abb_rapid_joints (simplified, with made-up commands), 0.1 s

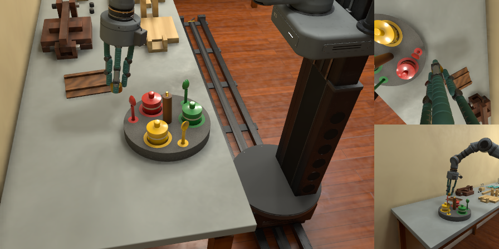R joints 0 -20 49 73 -14 57 -110, 692 173 1005, 15 7 -99, 90 39 17, 33. Torso joints 849. Base. Camera 677 1046 1647, -16 -72 -68, -98 19 3
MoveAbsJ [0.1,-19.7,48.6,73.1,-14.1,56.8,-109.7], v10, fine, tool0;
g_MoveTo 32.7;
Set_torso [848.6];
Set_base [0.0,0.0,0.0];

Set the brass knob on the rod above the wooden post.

MoveAbsJ [0.2,-23.4,41.2,79.8,-13.9,58.6,-113.1], v300, fine, tool0;
g_MoveTo 0.0;
